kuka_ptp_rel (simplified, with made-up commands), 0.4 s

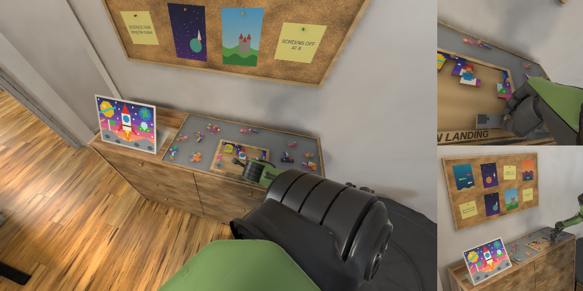R joints -31 43 124 -96 108, 264 -412 43, 3 0 -100, 8 -100 0, 5, tips 15 37 124, 24 57 125, 7 56 125, -10 40 63. Torso joints 917. Base. Head -40 52. Camera 108 -49 715, 47 -39 -79, -64 -77 0

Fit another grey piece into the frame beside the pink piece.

PTP_REL {A1 -0.45, A2 -0.19, A3 -0.89, A4 1.25, A5 0.18}
GRIP(0.0)
